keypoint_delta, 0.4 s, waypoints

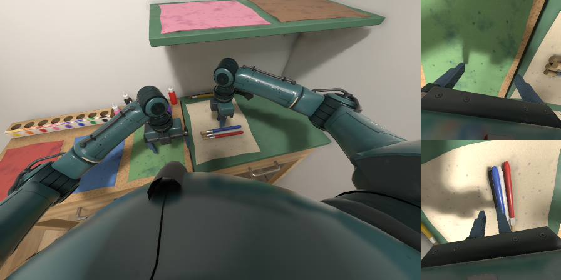R 44 421 402, -1 100 5, 21 5 -98, 24. L -145 438 286, 0 100 0, 97 0 22, 110. Base. Head -13 54. Camera 1269, 0 81 59, 100 0 0

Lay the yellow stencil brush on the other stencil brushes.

R479501561494492529493503530 L500500500
